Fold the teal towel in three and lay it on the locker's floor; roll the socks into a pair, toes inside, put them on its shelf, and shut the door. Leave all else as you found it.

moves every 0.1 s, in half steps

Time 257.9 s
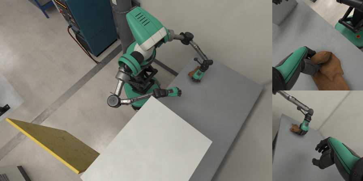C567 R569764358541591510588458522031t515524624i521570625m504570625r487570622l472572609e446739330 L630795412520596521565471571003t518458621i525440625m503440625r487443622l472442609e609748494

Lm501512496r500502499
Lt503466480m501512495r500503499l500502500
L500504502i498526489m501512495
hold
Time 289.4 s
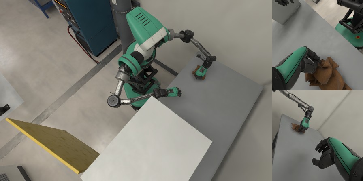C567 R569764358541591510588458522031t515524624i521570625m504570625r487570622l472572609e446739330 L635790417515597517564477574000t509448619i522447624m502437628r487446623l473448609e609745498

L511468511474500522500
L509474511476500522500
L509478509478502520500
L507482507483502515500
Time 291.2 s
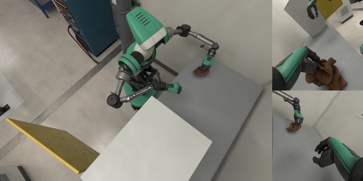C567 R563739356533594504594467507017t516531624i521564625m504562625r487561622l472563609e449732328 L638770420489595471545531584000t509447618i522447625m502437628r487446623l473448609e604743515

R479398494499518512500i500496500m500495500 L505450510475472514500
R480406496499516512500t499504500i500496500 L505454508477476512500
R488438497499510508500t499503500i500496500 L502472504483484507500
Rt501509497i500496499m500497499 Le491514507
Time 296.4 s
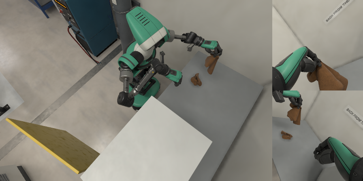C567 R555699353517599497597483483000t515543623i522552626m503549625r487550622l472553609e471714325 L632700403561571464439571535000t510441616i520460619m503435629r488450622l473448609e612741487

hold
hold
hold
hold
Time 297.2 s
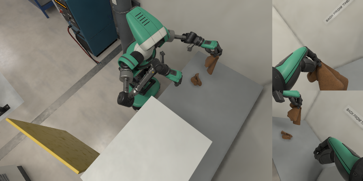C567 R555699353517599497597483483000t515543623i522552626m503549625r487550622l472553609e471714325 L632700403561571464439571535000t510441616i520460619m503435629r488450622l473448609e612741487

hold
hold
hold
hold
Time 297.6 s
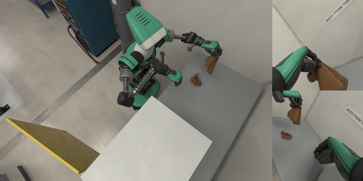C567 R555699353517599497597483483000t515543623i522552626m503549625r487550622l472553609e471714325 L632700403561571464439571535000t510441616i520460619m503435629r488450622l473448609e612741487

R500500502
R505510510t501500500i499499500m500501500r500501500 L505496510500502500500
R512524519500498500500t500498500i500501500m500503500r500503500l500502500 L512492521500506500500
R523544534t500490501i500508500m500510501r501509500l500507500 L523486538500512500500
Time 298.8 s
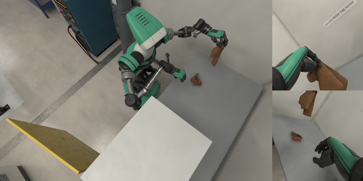C567 R572732378517599498598483489021t515529624i521565625m504565625r487566622l472568610e484725326 L642694419553571454447571547000t511441616i520460619m503435629r488450622l473448609e607743508

R545580561500494500500t500498500i500502500m500502500r500502500l500502500
R550578554500494502500t500493500i500506500m500506500r500506500l500506500e556526518
R558574548500496502500t500498500i500502500m500502500r500502500l500502500e558524521
R569570539500496504500t500493500i500507500m500507500r500507500l500507500e562524527
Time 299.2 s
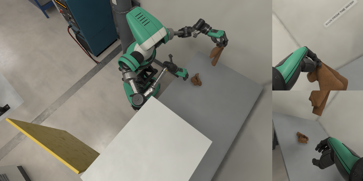C567 R582748389516599499599484494032t515523624i521570625m504571625r487571622l472573610e496730330 L642694419554571454447571547000t511441616i520460619m503435629r488450622l473448609e607743508

R579568534500496506500t500498500i500502500m500502500r500502500l500502500e565524533
R583566529501494508500t500493500i500506500m500506500r500506500l500506500
R583566529500494506500t500498500i500502500m500502500r500501500l500501500
R585566529500494506500t500494500i500506500m500506500r500506500l500506500
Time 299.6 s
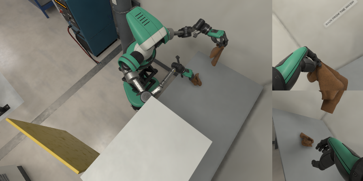C567 R596760395511599500599489497042t515518624i521575626m504575625r487576622l472578610e509735337 L642694419554571454447571547000t511441616i520460619m503435629r488450622l473448609e607742508

R584566527498496506500
R580562526498496506500
R574556524500496506500
R556542518
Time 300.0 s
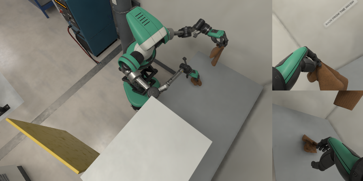C567 R614775402504600500600496501051t515514624i521580626m504580625r487581622l472583610e521739348 L642694419554571454447571547000t511441616i520460619m503435629r488450622l473448609e607742508

R537528511500498502500
R518512503
hold
hold
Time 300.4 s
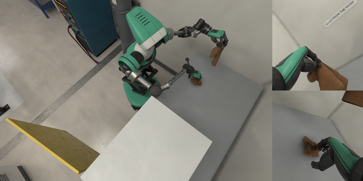C567 R619779403503600500600497502051t515514624i521580626m504580625r487581622l472583610e525740352 L642694419554571454447571547000t511441616i520460619m503435629r488450622l473448609e607742508

R500498500
hold
Rt500502500i500499500m500499500r500499500l500501500
R502502496500498500500t500503500r500497500l500497499
R503504492500494500500t501511499i500495500m500497500r500494500l500494499e498496494
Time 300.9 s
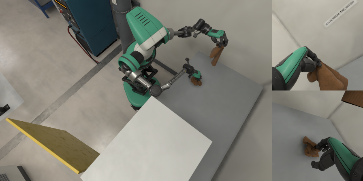C567 R619779403503600500600497502049t515515624i521579626m504580625r487580622l473582610e525741352 L642694419554571454447571547000t511441616i520460619m503435629r488450622l473448609e607742508

R507510485500486500500t500503500i500497500r500498500l500500499e495496492
R512514479500476500500t500507499i500496499m500497499r500497500l500497500
R514520473500470500500t501515497i500490498m500494499
R516524471500470500500t500501500i500498500m500499500
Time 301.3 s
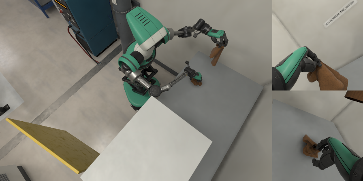C567 R621781400503600500599497514038t515523624i521575625m504576625r487576622l473579609e523741351 L642694419554571454447571547000t511441616i520460619m503435629r488450622l473448609e607743508

R516528475500474502500t501507499i500494500m500497500
R513536483500480502500t499490502i500504501m500500501
R509540493500488500500
R508542499
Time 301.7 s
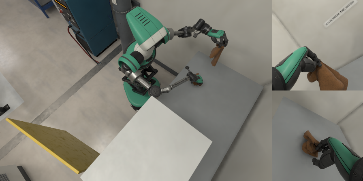C567 R624788396502600500595498531032t515525624i521571625m504574625r487575622l473577609e524744352 L642694419554571454447571547000t511441616i520460619m503435629r488450622l473448609e607743508

R506536502
R502526500500500500500
R500512500
R500506500
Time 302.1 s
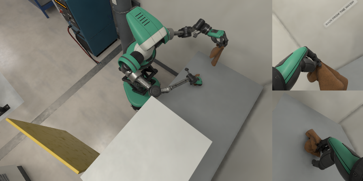C567 R625794396502600500595498532039t515520624i521574625m504574626r487575622l473577609e524746353 L642694419554571454447571547000t511441616i520460619m503435629r488450622l473448609e607743508

hold
hold
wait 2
R500502500
hold
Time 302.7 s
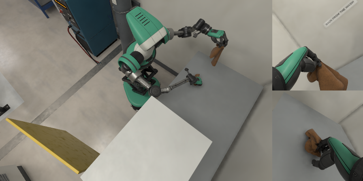C567 R625795396502600501595498532039t515520624i521574625m504574626r487575622l473577609e524746353 L642694419554571454447571547000t511441616i520460619m503435629r488450622l473448609e607743508

R500504500
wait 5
R498502500i500501500
R498504500
hold
Rm500500499
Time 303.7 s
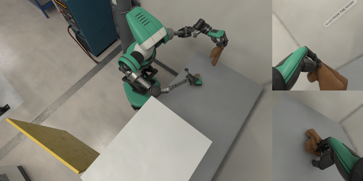C567 R625795396502600501595497532039t515520625i521574625m504574625r487575622l473577609e524747353 L642694419554571454447571547000t511441616i520460619m503435629r488450622l473448609e607743508

R500504500
hold
Rm500500501
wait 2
Rt500506500i500495501m500495500r500495500l500495500
Ri500490501m500494500
Ri500495500m500494500r500495500l500495500
Rt500505500i500493499m500494500r500494500l500495500
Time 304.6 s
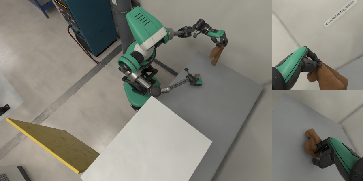C567 R625795396503600501595497532028t515525625i521568626m504568626r487570622l473572609e524747353 L642694419554571454447571547000t511441616i520460619m503435629r488450622l473448609e607743508

Rt501500500i500497500m500499500r500494500l500494500
Rt501511497i500491498m500497498r500492500l500492500
Rt500502500i500498500m500499500r500499500l500499500
Rt500509498i500495498m500497499r500496500l500497500
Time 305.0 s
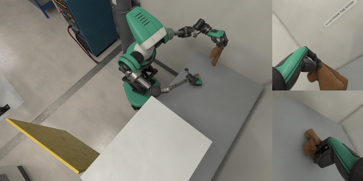C567 R625795396503600501595497532016t515532623i521562625m504565625r487563622l473564609e524747353 L642694419554571454447571547000t511441616i520460619m503435629r488450622l473448609e607743508

Rt502521492i500489496m500493498r500497500l500497500
Rt505537481i499480492m500488495r500496500l500495500
Rt505532482i499482493m500489496r500497500
Ri499482492r500497500l500498500
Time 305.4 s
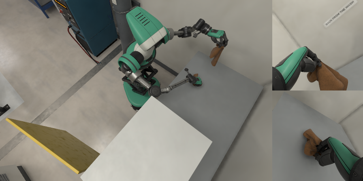C567 R625796396502600501595498532000t515545619i520558623m504557622r487559622l473561609e524747353 L642694419554571454447571547000t511441616i520460619m503435629r488450622l473448609e607743508

Ri500480492m501493498l500498500
Rt505526485i500478491m501492497r500497500l500497500
Rt505525485m501491497l500497500
Rt505525485i496478490m501490496r500497500l500497500
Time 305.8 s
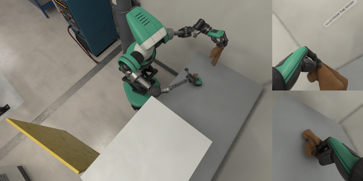C567 R625796396502600501595498532000t513549618i518559624m503558624r487556622l473557609e524747353 L642694419554571454447571547000t511441616i520460619m503435629r488450622l473448609e607743508

Ri502476490
Rm501488495r500498500l500498500
Rt506526484i499475489r500498500
Rm501487494l500498500
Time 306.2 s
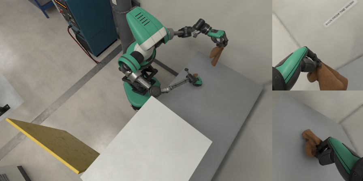C567 R625795396502600501595498532000t513549618i520558625m504557625r487553622l473555609e524747353 L642694419554571454447571547000t511441616i520460619m503435629r488450622l473448609e607743508

Rt507527484m501487494r500498500
Ri498475488
Rt506527483i498474488l500499500
Rt506527483m501487494r500499499
R500504500l500499500
hold
Rt506528483i498473488r500499500l500499500
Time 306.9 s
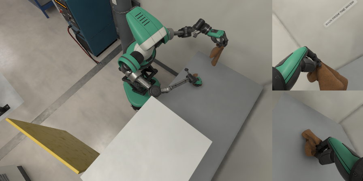C567 R625795396502600501595498532000t514549619i521558626m503556625r487551621l472553609e524747353 L641694419554571454447571547000t511441616i520460619m503435629r488450622l473448609e607743508

R500500498t506528482
R498492498i498473487m502487493 L500500500502506502500
R496478496500502498500t506529481l500499500 L500500498502512504500
R494456495502504496500i497473487m501486493 L500498498502518506500
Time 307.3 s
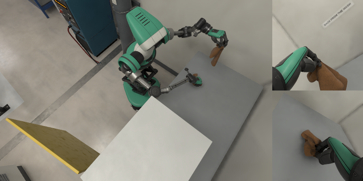C567 R625794395502600500595498531000t515549619i522558626m504556625r487550621l472552609e523746353 L641694419551572453448570549000t511441616i520460619m503435629r488450622l473448609e607743508

R491436491502506496500 L498500496504524506500
R485422485502508496500 L496502498508530505500
R478416480502512496500i497472487r500499500 L498506498509534507500
R470410474502516496500e475462464 L498508498511536507500
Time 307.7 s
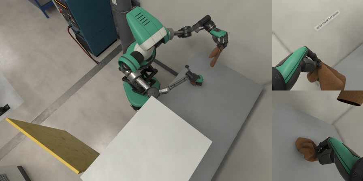C567 R621777392507600501597493524000t514549620i522558626m502554625r487549621l472551609e520742347 L641695418536577447458564564000t511441616i520460619m503435629r488450622l473448609e607743508

R466406471502518496500l500499500 L496510496513536507500
R461404469502520498500t507530481 L496510496513536507500
R461406469502520498500i497472486r500499500 L496514496513538507500
R461404467500520496500 L496514496515538507500
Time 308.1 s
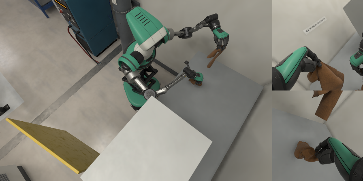C567 R614758386510599501599490510000t514549620i522558627m502554625r487548621l472550609e514734341 L639698417518583447474556579000t511440616i520460619m503435629r488450622l473448609e608742505

R459404465500520496500t507530481i497471486m503487494 L494516495514536505500
R457402461500520496500e470452474 L491516493516534503500
R455402460500520496500m503487493l500499500 L489518491516536503500
R452402458500520496500t506531480 L491518489516536501500
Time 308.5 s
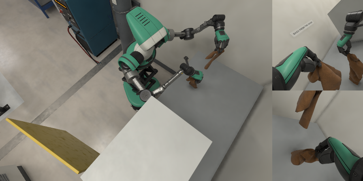C567 R606741379513599499599487498000t515549620i522558627m503554626r487548621l472550609e508726335 L637701416505588453492547588000t511440616i520460619m503435629r488450622l473448609e611740499

R453404460500520496500 L491518489516534501500
R455406462500520496500 L491518491516532501500
R461416465500518496500 L491514493514528501500
R470436472500512498500 L493512493512522501500
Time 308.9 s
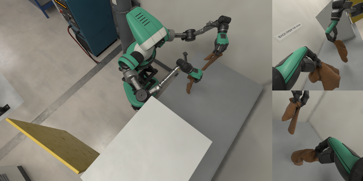C567 R597722371517599497597483484000t516550620i523558627m505555626r487548621l473549609e503718333 L635705414495593463512538592000t511440616i520460619m503436628r488450622l473448609e612737492

R481460484500508500500m500485492 L496508494508514499500
R491480493 L498504498
hold
L498498502500500500500
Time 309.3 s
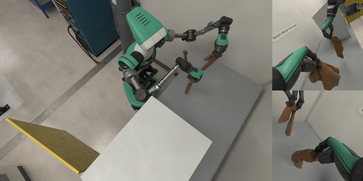C567 R595717368517599497597483481000t516550620i523558627m505555626r487548621l473549609e502716332 L634707414493594466518534592000t511440616i520460619m503436628r488450622l473448609e613736489

hold
hold
L500500500
hold
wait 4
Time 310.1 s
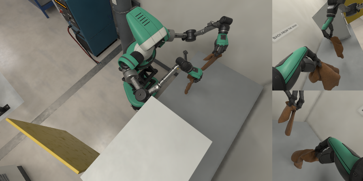C567 R595717368517599497597483481000t516550620i523558627m505555626r487548621l473549609e502716332 L634707414493594466518534592000t511440616i520460619m503436628r488450622l473448609e613736489

hold
hold
hold
hold
hold
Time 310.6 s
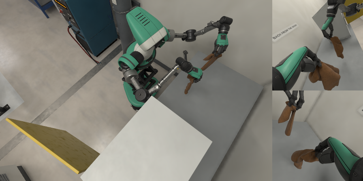C567 R595717368517599497597483481000t516550620i523558627m505555626r487548621l473549609e502716332 L634707414493594466518534592000t511440616i520460619m503436628r488450622l473448609e613736489

hold
hold
hold
hold
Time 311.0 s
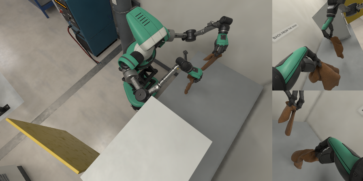C567 R595717368517599497597483481000t516550620i523558627m505555626r487548621l473549609e502716332 L634707414493594466518534592000t511440616i520460619m503436628r488450622l473448609e613736489

hold
hold
hold
hold
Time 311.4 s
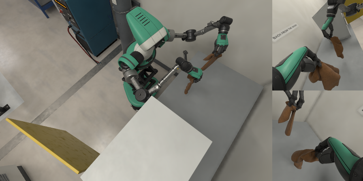C567 R595717368517599497597483481000t516550620i523558627m505555626r487548621l473549609e502716332 L634707414493594466518534592000t511440616i520460619m503436628r488450622l473448609e613736489

hold
hold
hold
hold
